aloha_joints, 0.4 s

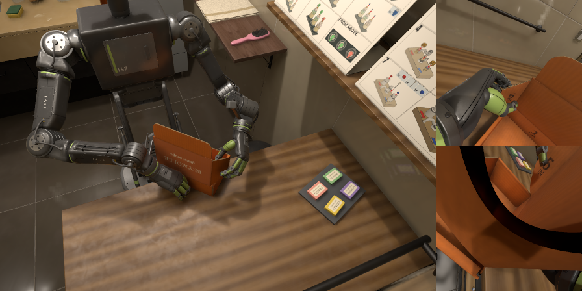R joints 56 25 -71 95 55 -58 7, 477 12 834, 0 -1 -100, 54 84 0, 56, tips 15 11 124, 21 80 125, 4 84 125, -13 83 122, -28 85 109. L joints 18 23 0 109 54 -64 42, 534 166 973, 19 -81 -55, -98 -19 -6, 32, tips 15 -25 124, 21 -70 125, 4 -73 125, -12 -72 122, -28 -74 109. Torso joints 419. Base. Camera 963 -26 1734, -55 23 -81, 35 93 3
[0.310, 0.405, -0.001, 1.911, 0.949, -1.118, 0.726, 0.33, 0.015, -0.025, 0.124, 0.021, -0.070, 0.125, 0.004, -0.073, 0.125, -0.012, -0.072, 0.122, -0.028, -0.074, 0.109, 0.969, 0.436, -1.241, 1.653, 0.961, -1.017, 0.119, 0.58, 0.015, 0.011, 0.124, 0.021, 0.080, 0.125, 0.004, 0.084, 0.125, -0.013, 0.083, 0.122, -0.028, 0.085, 0.109, 0.419, 0.000, 0.000, 0.000]

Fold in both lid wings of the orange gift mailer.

[0.313, 0.405, -0.002, 1.907, 0.950, -1.120, 0.726, 0.23, 0.015, -0.029, 0.124, 0.021, -0.064, 0.125, 0.004, -0.064, 0.125, -0.012, -0.061, 0.122, -0.028, -0.066, 0.109, 0.966, 0.420, -1.260, 1.618, 0.959, -1.036, 0.117, 0.65, 0.015, 0.012, 0.124, 0.021, 0.095, 0.125, 0.003, 0.082, 0.127, -0.012, 0.083, 0.121, -0.028, 0.085, 0.109, 0.419, 0.000, 0.000, 0.000]
